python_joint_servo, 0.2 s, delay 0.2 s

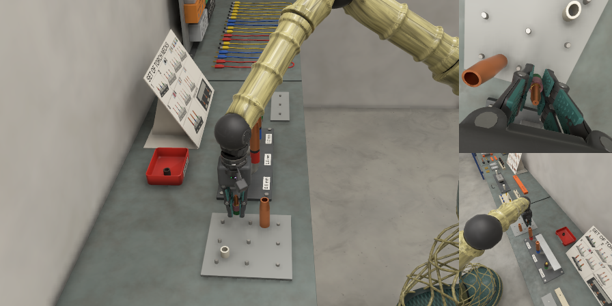R joints 126 15 41 92 -49 -58 -33, 793 -33 71, 0 0 -100, 99 -13 0, 17. Torso joints 533. Base. Camera 825 869 879, -2 -82 -58, -100 6 -5
arm.servo_j([2.202, 0.258, 0.711, 1.605, -0.858, -1.007, -0.582])
arm.gripper.move(0.017)
torso.move(0.533)
base.move(0.000, 0.000, 0.000)

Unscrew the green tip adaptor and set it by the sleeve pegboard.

arm.servo_j([2.159, 0.246, 0.688, 1.609, -0.884, -0.953, -0.548])
arm.gripper.move(0.000)
